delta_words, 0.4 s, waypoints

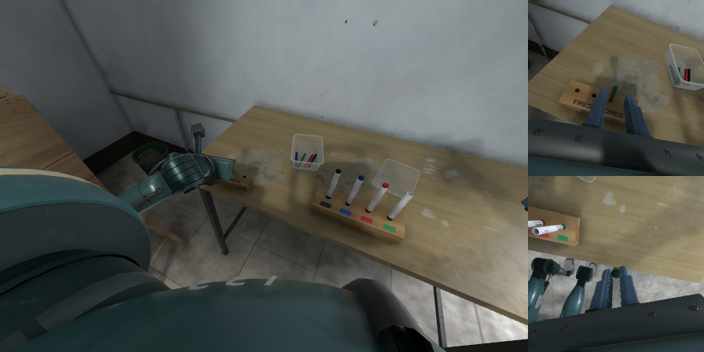R 479 274 202, -1 100 -1, 100 1 -2, 12. L -112 380 427, 19 57 80, 97 0 -24, 26. Base. Camera 496, 0 72 70, 100 0 0

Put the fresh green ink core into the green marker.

R right 0 close 12 L right 8 down 26 away 35 B500500500
